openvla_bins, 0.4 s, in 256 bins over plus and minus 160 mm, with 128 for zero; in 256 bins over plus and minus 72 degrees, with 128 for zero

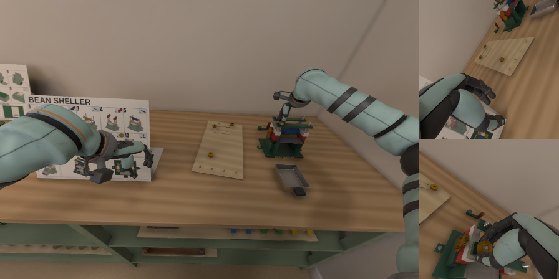R 300 -78 588, -8 79 60, 37 -54 76, 17, tips 11 23 104, 20 52 105, 5 54 105. L -188 80 387, -4 78 63, -44 55 -71, 30, tips 12 -18 105, 20 -61 105, 5 -61 105. Base. Camera 476, 4 -78 -63

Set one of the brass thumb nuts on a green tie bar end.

128 128 128 128 128 128 73 125 113 132 129 140 131 128 137 130 128 128 128 128 128 128 94 128 128 128 128 128 128 128 128 128 128 128 128
